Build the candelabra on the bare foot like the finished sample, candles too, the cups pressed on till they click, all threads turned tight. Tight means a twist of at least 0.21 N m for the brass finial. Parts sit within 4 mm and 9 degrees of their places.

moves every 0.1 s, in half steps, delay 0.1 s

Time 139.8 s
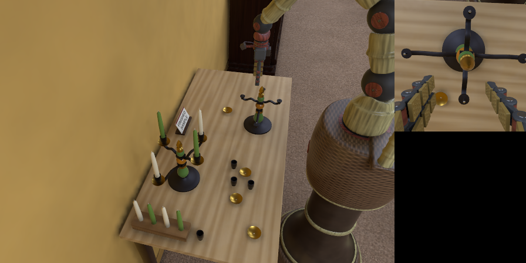C544 R556713568501600499496499400072e605568514

R483500512502454501500
R483502512500456500500
R482502514500456500500
R480502512500454500500
R480502512500454500500
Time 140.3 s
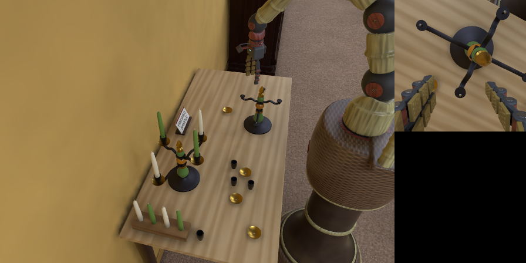C544 R551714572501600500533499406072e601571516

R483506512502454501500
R483514512502454501500
R483522512500456500500
R482530514500456500500
R482538514499454502500
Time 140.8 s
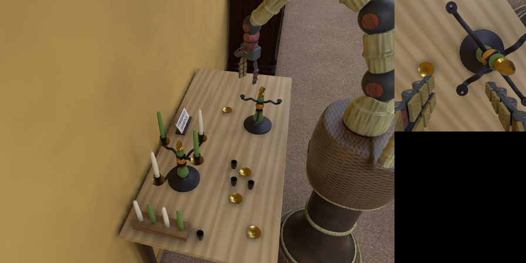C544 R546721576501600500571499429072e597577521

R482542514500454503500
R483542512502456501500
R483542512502456501500
R481542511502454501500
R482542514502454501500
